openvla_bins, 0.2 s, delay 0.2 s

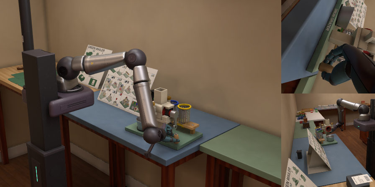R 170 223 1893, 83 28 48, -41 -29 87, 20, tips 15 28 124, 24 63 126, 7 64 125, -10 41 58, -21 40 53. Base. Camera 1759, 0 -95 -32

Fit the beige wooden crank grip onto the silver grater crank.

121 125 117 108 128 113 15 128 128 128 128 128 128 128 128 128 128 128 128 128 128 128 128 128 128
